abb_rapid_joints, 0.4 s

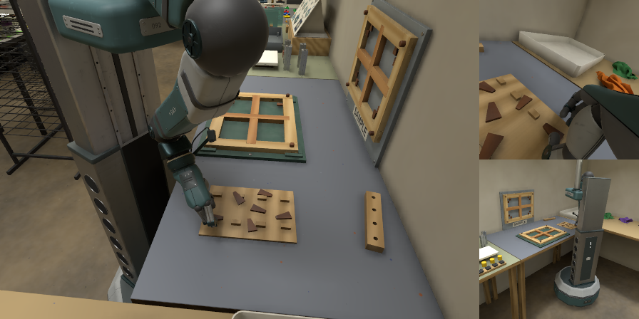R joints 19 102 128 -92 33, 273 -39 831, 25 26 -93, 72 -70 0, 18, tips 17 24 107, 17 70 108, 6 44 74. Torso joints 900. Base. Camera 586 -389 1366, -45 65 -62, 82 58 1
MoveAbsJ [18.7,102.3,128.1,-92.3,32.6], vmax, fine, tool0;
g_MoveTo 18.2;
Set_thumb [16.9,23.8,106.6];
Set_index [16.8,70.5,107.9];
Set_middle [6.4,43.5,74.4];
Set_torso [899.7];
Set_base [0.0,0.0,0.0];

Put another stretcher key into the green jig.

MoveAbsJ [18.1,105.0,124.8,-92.1,33.9], vmax, fine, tool0;
g_MoveTo 18.4;
Set_thumb [16.8,23.6,106.6];
Set_index [17.2,70.6,108.0];
Set_middle [6.4,43.5,74.6];
